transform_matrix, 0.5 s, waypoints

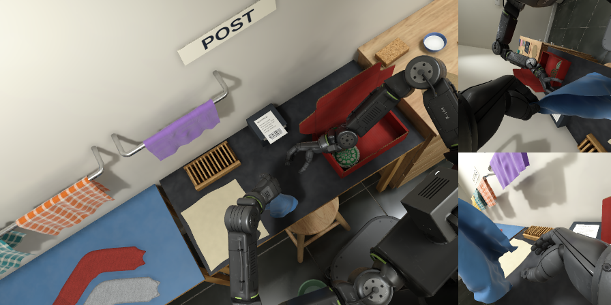R 484 70 163, -16 87 -48, 98 18 -1, 38, tips 13 14 105, 17 65 106, 4 64 105, -11 65 102, -23 67 91. L 457 207 342, 55 -16 -82, 28 96 0, 0, tips 11 -39 102, 15 -46 106, 3 -43 104, -10 -39 103, -23 -41 92. Base. Camera 138 340 1502, 38 -10 -92, -67 -72 -19
right matrix: -0.078 0.984 -0.159 0.484 0.469 0.177 0.865 0.070 0.880 -0.007 -0.476 0.163; gripper: 0.038; thumb: 0.013 0.014 0.105; index: 0.017 0.065 0.106; middle: 0.004 0.064 0.105; ring: -0.011 0.065 0.102; little: -0.023 0.067 0.091
left matrix: -0.784 0.284 0.552 0.457 0.231 0.959 -0.165 0.207 -0.576 -0.002 -0.818 0.342; gripper: 0.000; thumb: 0.011 -0.039 0.102; index: 0.015 -0.046 0.106; middle: 0.003 -0.043 0.104; ring: -0.010 -0.039 0.103; little: -0.023 -0.041 0.092
base: 0.000 0.000 0.000

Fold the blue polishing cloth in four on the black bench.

right matrix: -0.100 0.970 -0.220 0.499 0.419 0.242 0.875 0.106 0.902 -0.005 -0.431 0.166; middle: 0.004 0.065 0.105; little: -0.023 0.066 0.091
left matrix: -0.727 0.457 0.513 0.445 0.375 0.890 -0.261 0.216 -0.576 0.002 -0.818 0.341; thumb: 0.015 -0.054 0.095; index: 0.016 -0.032 0.100; middle: 0.004 -0.040 0.102; ring: -0.010 -0.041 0.103; little: -0.023 -0.042 0.092
